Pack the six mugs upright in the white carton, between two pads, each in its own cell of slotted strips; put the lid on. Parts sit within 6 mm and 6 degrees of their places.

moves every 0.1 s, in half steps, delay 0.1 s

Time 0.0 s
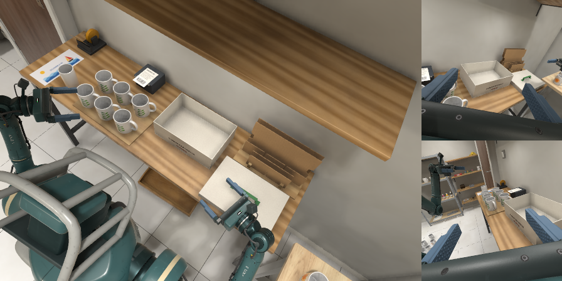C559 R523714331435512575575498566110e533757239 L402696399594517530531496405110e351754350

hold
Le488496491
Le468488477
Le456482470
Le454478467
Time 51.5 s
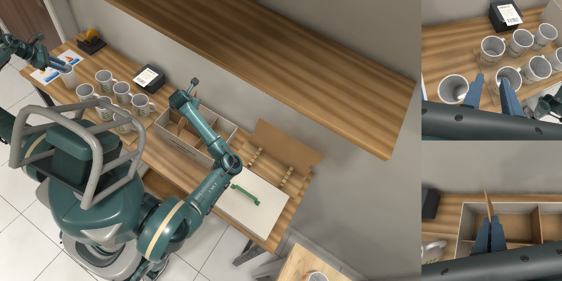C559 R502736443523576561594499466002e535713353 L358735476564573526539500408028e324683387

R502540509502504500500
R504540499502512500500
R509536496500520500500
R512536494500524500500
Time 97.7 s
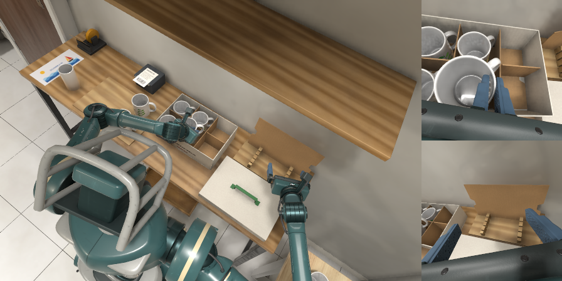C559 R589712353519547586598500479110e572692231 L507753410543575551575502434010e410721401

L498556500e496526491
L498542500500500500500e495518493
L498528500
L498518498
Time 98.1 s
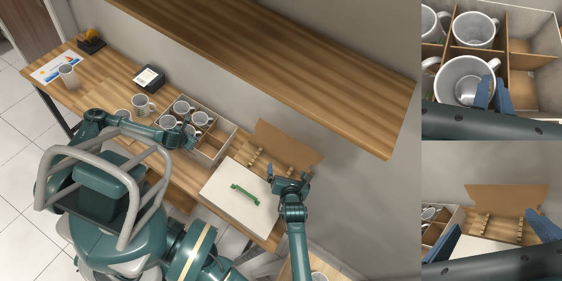C559 R589712353519547586598500479110e572692231 L507764410543575551575502434010e409725399

L498510498
hold
hold
L500500500500500500510
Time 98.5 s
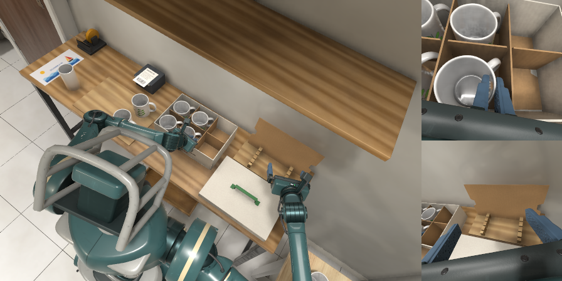C559 R589712353519547586598500479110e572692231 L507766410543575551575502434010e409727399

L500500500500500500507
hold
L500502500
hold
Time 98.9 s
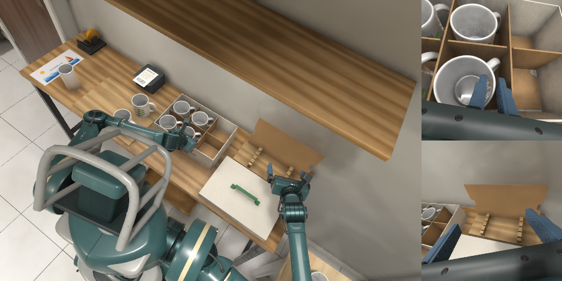C559 R589712353519547586598500479110e572692231 L507766410543575550575501434017e409727399

hold
hold
L500478500
L500454500
L496430501
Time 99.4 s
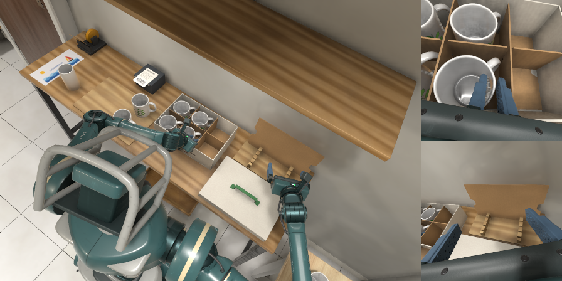C559 R589712353519547586598500479110e572692231 L507763410543575551575502434017e409725400

L483420502500502500500
L454430506500508500500
L422452509500512500500
L408468510500514500500
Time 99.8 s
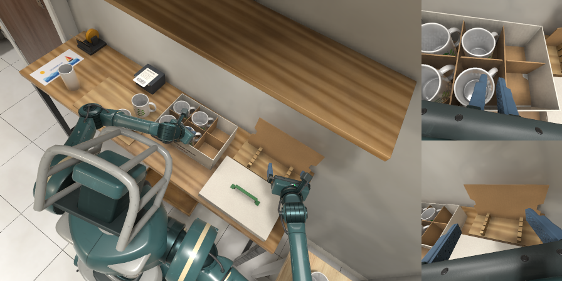C559 R589712353519547586598500479110e572692231 L502749411545575549573502432017e404719401

L405472512500516498500e381470482
L405476512500516498500e377464470
L404480509500516500500
L402486509500516500500
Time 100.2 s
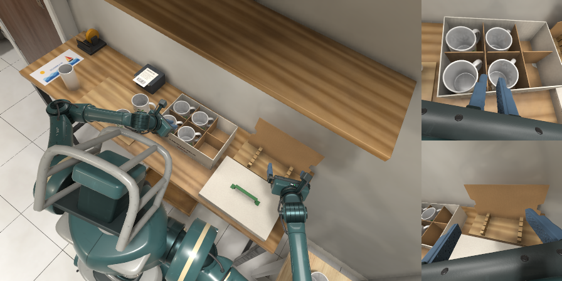C559 R589712353519547586598500479110e572692231 L481743413551574544565501424017e379712398

L401492511500516500500
L401498511500516500500
L401502511498516498511
L401508511498516498500
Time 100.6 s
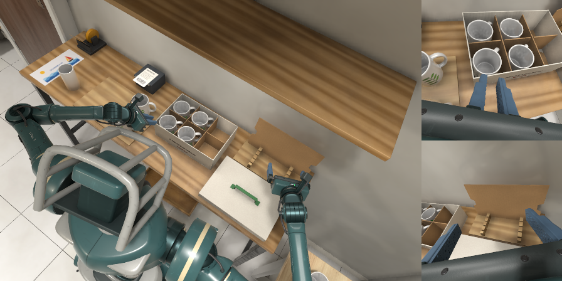C559 R589712353519547586598500479110e572692231 L459741415556574538555501416017e354705383

L401512511500516500500
L401516513502516500500
L403518511500516500500
L408516510500514500500
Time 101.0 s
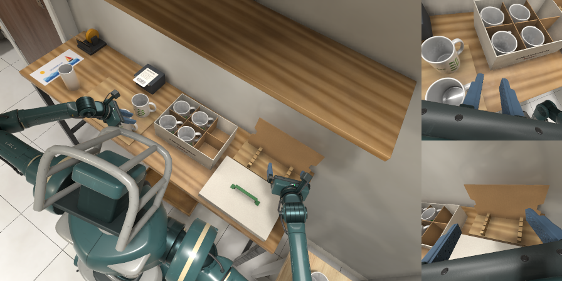C559 R589712353519547586598500479110e572692231 L437743418561573530544500410028e338695363

L416514508500514500500
L435512506500512500500e489492467
L456508504500508500500
L479504501
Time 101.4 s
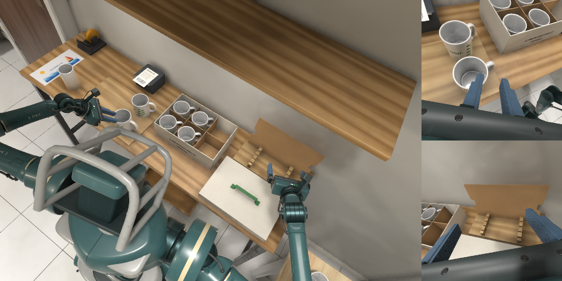C559 R589712353519547586598500479110e572692231 L419746420565572524535500406028e334690351

L494502499500502500500
hold
hold
L505516505500508500500
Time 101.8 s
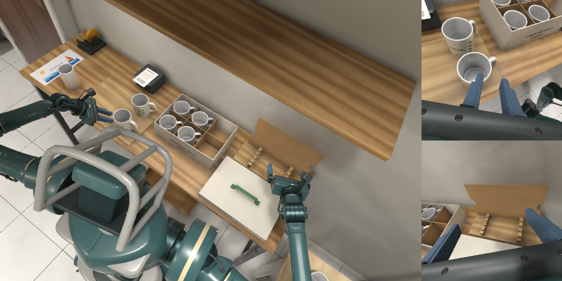C559 R589712353519547586598500479110e572692231 L417747420565572523533500406028e333690350

L512536509500516502500
L519554515500524502500
L525562516500526500500
L530558513500518500500
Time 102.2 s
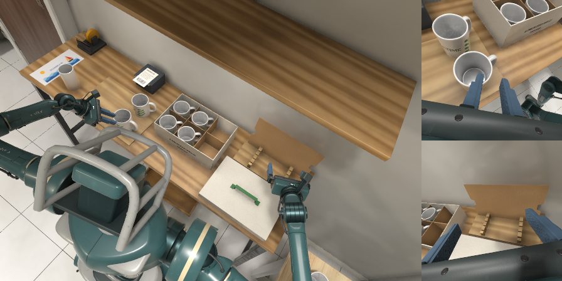C559 R589712353519547586598500479110e572692231 L419754421567573516523500403028e336693357

L533546507500508500500
L532536505
L526528504
L514516503
